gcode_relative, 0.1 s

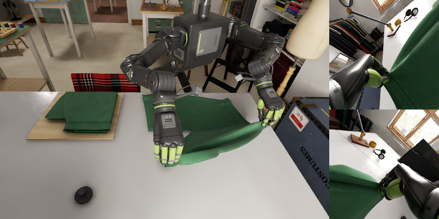R 613 -565 168, 23 -9 -97, 90 -35 25, 0, tips 18 33 123, 21 47 125, 4 45 124, -12 47 122, -27 49 109. L 620 -137 114, 24 -6 -97, -93 27 -24, 1, tips 16 -36 125, 22 -51 126, 5 -52 126, -13 -47 122, -28 -49 109. Base. Camera 852 -755 618, -64 40 -66, 51 86 3

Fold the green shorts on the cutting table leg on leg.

T1 G91 G1 X-4.7 Y1.4 Z9.7 A-0.2 B-0.6 C0.0 S0.0
T2 G91 G1 X-3.1 Y1.1 Z4.4 A0.1 B-0.8 C0.0 S0.0
